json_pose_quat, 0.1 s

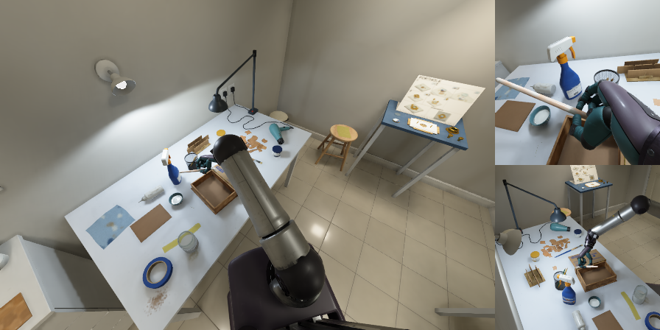R 624 278 138, -40 62 -68, 84 55 0, 0, tips 17 36 106, 19 56 107, 6 45 63, -10 43 55, -22 42 51. Base. Camera 20 139 848, 64 -14 -76, -21 -98 0
{"arm": {"position": [0.624, 0.278, 0.138], "rotation": [0.352, -0.434, -0.807, -0.192], "gripper": 0.000, "thumb": [0.017, 0.036, 0.106], "index": [0.019, 0.056, 0.107], "middle": [0.006, 0.045, 0.063], "ring": [-0.010, 0.043, 0.055], "little": [-0.022, 0.042, 0.051]}, "base": [0.000, 0.000, 0.000]}

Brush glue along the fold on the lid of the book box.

{"arm": {"position": [0.602, 0.264, 0.138], "rotation": [0.353, -0.434, -0.806, -0.192], "gripper": 0.001, "thumb": [0.020, 0.050, 0.099], "index": [0.022, 0.043, 0.097], "ring": [-0.011, 0.043, 0.055], "little": [-0.022, 0.042, 0.050]}}
